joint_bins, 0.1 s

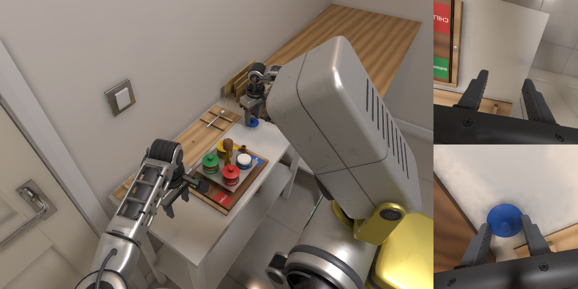R joints 89 61 -95 78 -89 84 -149, 492 -407 31, 0 0 -100, 24 97 0, 44. L joints 97 34 -87 104 97 -95 71, 422 108 123, 0 -1 -100, -1 100 -1, 50. Torso joints 368. Base. Camera 92 358 777, 42 -55 -72, -80 -59 -2

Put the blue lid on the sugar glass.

128 128 128 128 128 128 128 103 128 128 128 128 128 128 128 117 128 128 128 128
